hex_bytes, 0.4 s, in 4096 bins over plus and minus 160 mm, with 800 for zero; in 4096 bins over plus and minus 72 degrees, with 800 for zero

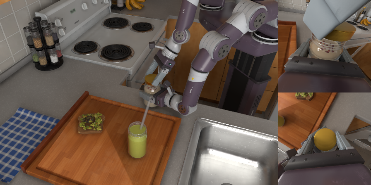R 60 641 888, -51 84 -17, -30 1 95, 72. L 47 722 902, -69 17 70, 71 -1 70, 84. Camera 791, 0 63 77, 100 0 0

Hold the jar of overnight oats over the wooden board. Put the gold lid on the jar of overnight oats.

7E57EA81F80080080057F800800800800800800376
